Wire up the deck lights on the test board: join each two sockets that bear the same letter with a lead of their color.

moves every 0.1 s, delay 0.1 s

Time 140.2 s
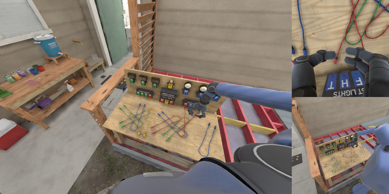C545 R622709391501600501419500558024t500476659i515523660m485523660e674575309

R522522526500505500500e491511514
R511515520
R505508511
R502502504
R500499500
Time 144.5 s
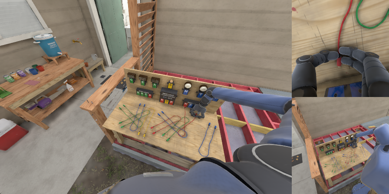C546 R629727399500600500421500561001t500485657i515504659m485512659e669584315

Rt500505498i500497498m500494498
hold
Rt500506498i500496498m500493498
R499496499t500505498i500496498m500494498
R499491498
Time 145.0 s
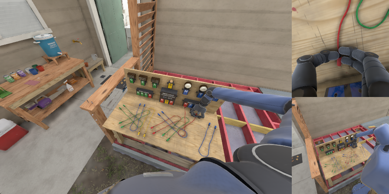C546 R629727399500600500421500561001t500485658i515505659m485513660e669584315

R496482496m500493497
R491471493500499500500
R481465487501497500500
R468464479500496500500t500507497i500495498
R456468476500496499500t500508496i500494497m500492496
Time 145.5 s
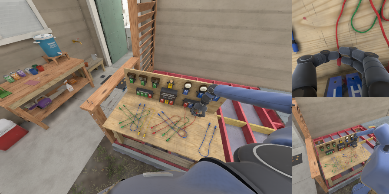C546 R624715395500600501419499559001t500485658i515504660m485512661e673577311

R447476478500496499500t500509495i500493496m500490495e496499508
R441484483500496500500t500510494i500492495m500489494
R437489488500495500500t500512494i500491495m500488494
R436492495500495500500t500513493i500490494m500487493
R436494500500495500500t500512494i500492495m500488494
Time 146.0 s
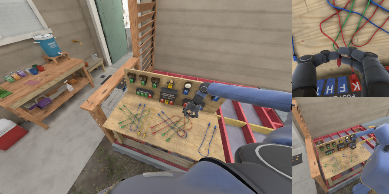C545 R591705387501600503414499551000t500486658i515503660m485512661e667582320

R436496505499495499500t500508496i500494497m500491496
R437496510500496499500t500506497i500496498m500493497e464521541
R437497515501496500500t500507496i500495497m500492496e461518541
R440498517500495500500t500506497m500492496
R442499522500495500500i500495497
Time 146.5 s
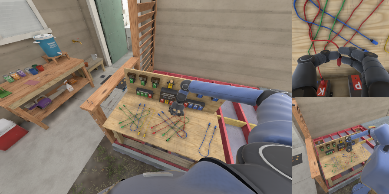C546 R561704393501600503411500545000t500486659i515504660m485512661e648593341

R444500528501495500500
R450502535501496499500
R460504543501496499500t500507496
R475507543501496500500e467499525
R491511537502497500500t500509495i500494496m500491495e480487519
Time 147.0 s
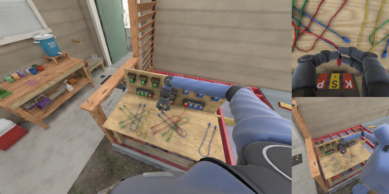C546 R536706411502600503407501537000t500486659i515504660m485512661e625599358

R501512528502498500500t500510494i500493495m500490494e489485513
R503511516t500511494i500492495m500488494e494489508
R503507506t500512493i500491494e499494503
R501502501t500513492i500490493m500487493
R500499499t500510494i500492495m500489494
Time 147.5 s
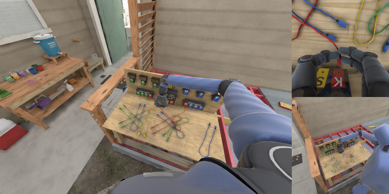C546 R536712422502600504406500535000t500486659i515503660m485512661e621594363

Rt500507496i500495497m500492496
Rt500506497
Ri500496497
hold
R500498498
hold
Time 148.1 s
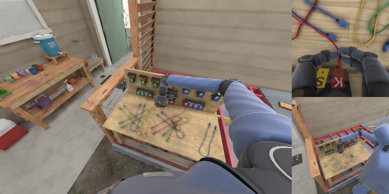C546 R536712422502600505406500535000t500485659i515504660m485512661e621594362

hold
hold
R500498500
R500498502
R500498504501500500500
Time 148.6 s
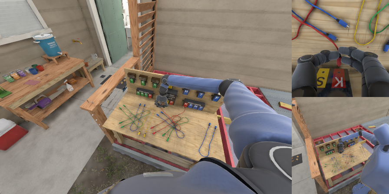C546 R537712422502600504406500535000t500485659i515504660m485512661e621594362

R500498504
R501498504
R501497504
R501497504
R501498504
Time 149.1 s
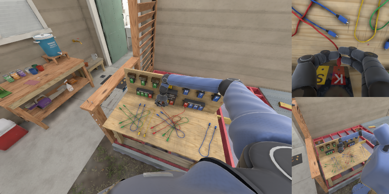C546 R537712425502600505406500535000t500485659i515504660m485512661e621593363

R500498503
R500498503
R501498503
R501498504
R501498504
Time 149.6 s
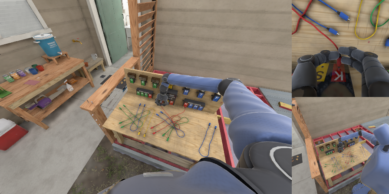C546 R538712428502600505406500535000t500485659i515504660m485512661e620593363

R501498504
R501498504t500507496i500495497
R501498504t500509495i500494496m500491495
R501498505t500510495i500493496m500490495
R502498506t500511494i500492495m500489494
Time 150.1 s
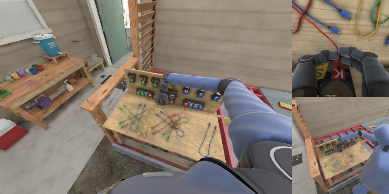C546 R539712430502600505406500535000t500486659i515503660m485512661e620593364

R502498508t500512493i500491494m500488494
R503498509t500514492i500490494m500487493
R502498506
R499499499
hold
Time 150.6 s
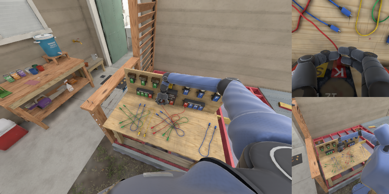C545 R539712431502600506406500535000t500486659i515503660m485512661e620593364

hold
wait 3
R499498499
hold
hold
hold
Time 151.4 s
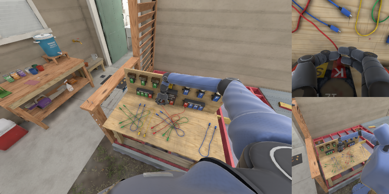C546 R539712430502600505406500535000t500486659i515503660m485512661e620593364

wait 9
Rt500511493i500493495m500489494
R500498499t500503497i500503498m500497497
Rt500494500i500515500m500507499
R499497499t500490500i500519500m500510499
Rt500489501i500519501m500511500
Ri500510500m500507500
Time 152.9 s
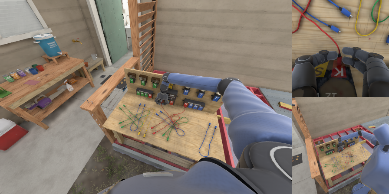C546 R539711430502600505406500535020t500478659i515520660m485520660e620593364

Rt500498500i500503500m500503500
hold
Rm500499500
hold
R499498498
R499494496e501496501
R498490493500499500500e502490502
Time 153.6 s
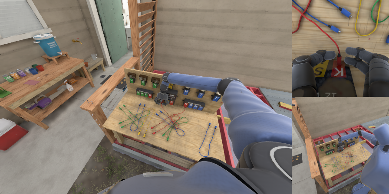C546 R539711429502600505406500535024t500476659i515523660m485522660e620592364

R496485486500493500500e506483502
R494483480500485500500e508484500
R493485471499473500500e512489496
R493489466498464501500e513492494
R497495463498460501500e514493493
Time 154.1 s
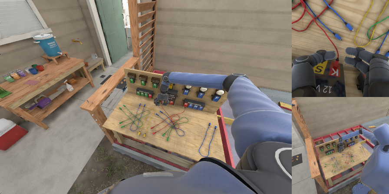C546 R536704418499600505400499498024t500476659i515523660m485522660e626585363

R503500465498460500500
R510510475498459500500
R516520488497461500500
R515524499498468500500
R508522505499477500500
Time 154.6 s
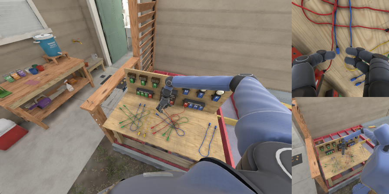C546 R541711408497600499425497434024t500476659i515523660m485522660e630584360

R504516506499487499500
R501510504500495500500
R500504501
R501501499
hold
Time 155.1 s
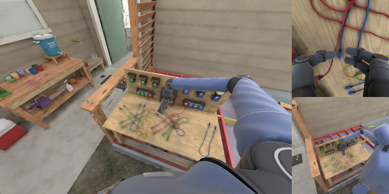C546 R543717410498600498433497426024t500476659i515523660m485522660e629586360

hold
R499500500
R498503501
R498508501500501499500t500501500
R498512501e493505503
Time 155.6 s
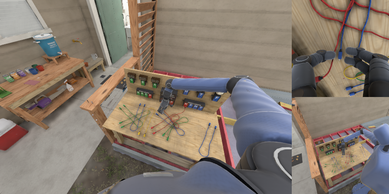C546 R543719411498600498433497426024t500476659i515523660m485522660e628587361

R498514500
R499513499500501500500
R500510498
R500506499
hold
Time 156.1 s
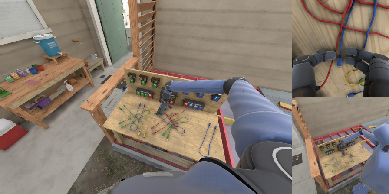C546 R542726411498600498432497427023t500477658i515523660m485522660e625590361

Rt500499501
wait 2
R499496499
R498493500t500499501
R496494504
R494498508
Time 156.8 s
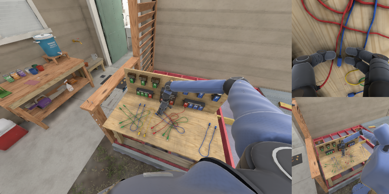C546 R542724412498600498432497427024t500476659i515523660m485522660e625590362

R495503506t500499500
R497507501
R499505499
R500501498
R500500498
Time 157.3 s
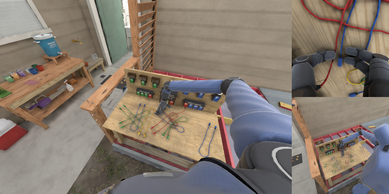C546 R541727414498600498432497427024t500476658i515523660m485522660e623591362

hold
hold
R499496499
R499493499
R497494502
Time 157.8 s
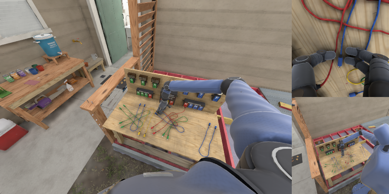C546 R541725414498600498432497427024t500475659i515523660m485522660e623591362

R496497504
R496501503
R498504500
R499504498
R500501498
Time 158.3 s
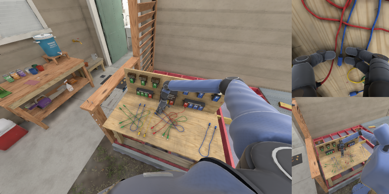C546 R540727415498600498432497427024t500476658i515523660m485522660e621591363

Rt500500501
hold
R500499499
R499496499
R498493499
R498494501t500500501
R498497503
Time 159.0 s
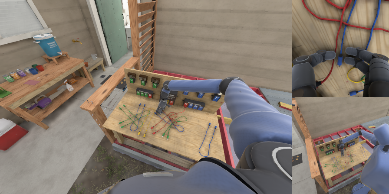C546 R539725416498600498432497427024t500476659i515523660m485522660e621591363

R498502502
R498505500t500500499
hold
hold
R500498499
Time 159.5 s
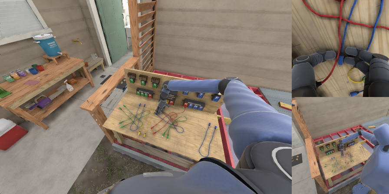C546 R539727416498600497432497427024t500476659i515523660m485522660e620592364

hold
Rt500504500i500496500m500496500
Rt500505500i500495500m500495500
Rm500495500
Rt500504500i500495500m500495500
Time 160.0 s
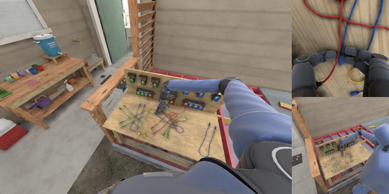C546 R539727417498600498432497427017t500479658i515519660m485519660e620592364

Ri500495500m500495500
Rt500503500i500495500m500495500
Rt500503500i500495500m500495500
Rt500504500i500495500m500495500
Rt500499500i500495500m500499500
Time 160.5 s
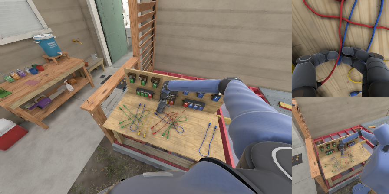C546 R539727417498600498432497427007t500483659i515513660m485513660e620592364

Ri500495500m500501500
Ri500494499
Ri500494500
Ri500494500
Rt500502499i500499499m500499499
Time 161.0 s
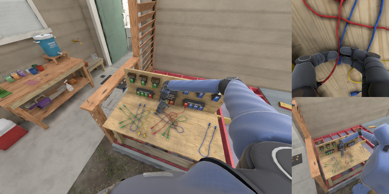C546 R539727417498600498432497427006t500482659i515506661m485514661e620592364

Rt500506497i500497497m500495498
Rt500508496i500496496m500494497
hold
hold
Rt500507497m500494497
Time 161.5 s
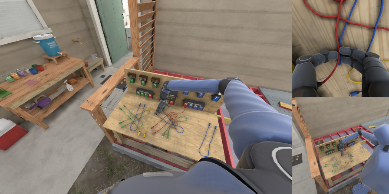C546 R539727417498600498432497427003t500484658i515506660m485513660e620592364

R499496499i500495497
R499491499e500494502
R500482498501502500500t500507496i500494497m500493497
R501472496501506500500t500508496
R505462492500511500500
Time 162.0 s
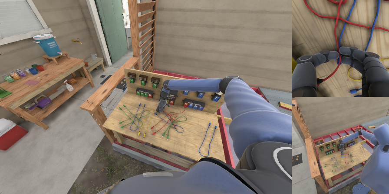C546 R539722416498600499430498429002t500484658i515506660m485513660e623588363

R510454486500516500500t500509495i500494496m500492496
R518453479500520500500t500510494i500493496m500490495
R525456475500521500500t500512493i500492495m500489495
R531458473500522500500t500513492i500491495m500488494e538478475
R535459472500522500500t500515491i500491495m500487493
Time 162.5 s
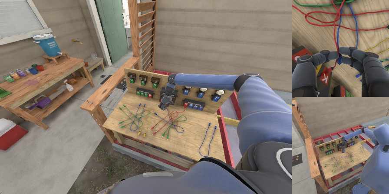C546 R548700408498600501411498455000t500485659i515504659m485512661e640578353

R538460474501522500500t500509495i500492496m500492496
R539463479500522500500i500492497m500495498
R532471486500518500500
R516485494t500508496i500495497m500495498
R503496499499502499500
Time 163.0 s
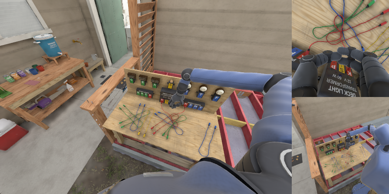C545 R566682399498600504401498489000t500492655i515501658m485503657e656570340

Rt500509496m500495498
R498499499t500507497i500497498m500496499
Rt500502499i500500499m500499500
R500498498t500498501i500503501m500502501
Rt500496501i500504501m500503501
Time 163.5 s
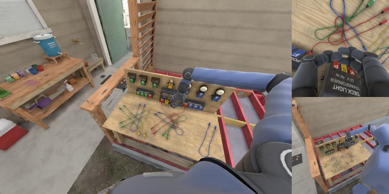C546 R567682398499600503401499490000t500493656i515503658m485504658e655570340

R499498499t500497501i500503501m500502501
R497497497t500497501i500503501m500503501
R494494494t500493501i500508501m500508501e500495501
R486496491500498499500t500488501i500514501m500514501e495490508
R474501490500494498500t500488501i500515501m500515501e485489519
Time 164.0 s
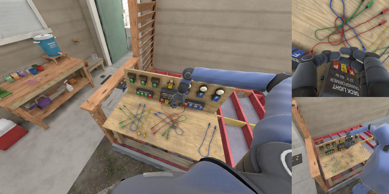C546 R565681397499600503401499489001t500486658i515510660m485510660e654567342

R462511491500488497500e471489532
R453521495500482496500e459491541
R450529500501479495500e450503543
R451535503501477494500
R455539504501477494500
